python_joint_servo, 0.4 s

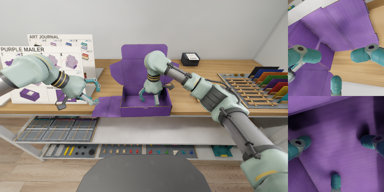R joints 77 12 -67 77 122 -135 -27, 558 -45 17, 0 0 -100, -73 69 0, 84, tips 0 -51 147, 44 24 146, -42 24 146. L joints 79 63 -68 115 116 -82 -13, 503 227 101, 33 -46 -82, 6 88 -47, 47, tips 0 32 133, 27 -16 133, -27 -15 133. Torso joints 232. Base. Head 0 43. Camera 106 1 474, 73 0 -68, 0 -100 0
right.servo_j([1.340, 0.207, -1.167, 1.342, 2.136, -2.350, -0.466])
right.gripper.move(0.084)
right.move_thumb(0.000, -0.051, 0.147)
right.move_index(0.044, 0.024, 0.146)
right.move_middle(-0.042, 0.024, 0.146)
left.servo_j([1.381, 1.092, -1.180, 2.013, 2.017, -1.428, -0.230])
left.gripper.move(0.047)
left.move_thumb(0.000, 0.032, 0.133)
left.move_index(0.027, -0.016, 0.133)
left.move_middle(-0.027, -0.015, 0.133)
torso.move(0.232)
base.move(0.000, 0.000, 0.000)
head.move(-0.001, 0.743)

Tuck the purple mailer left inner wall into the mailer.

right.servo_j([1.325, 0.206, -1.170, 1.344, 2.115, -2.345, -0.468])
right.gripper.move(0.087)
right.move_index(0.043, 0.027, 0.147)
right.move_middle(-0.045, 0.027, 0.148)
left.servo_j([1.218, 1.117, -1.181, 1.695, 2.488, -1.507, -0.633])
left.move_thumb(0.000, 0.032, 0.134)
left.move_middle(-0.028, -0.015, 0.133)
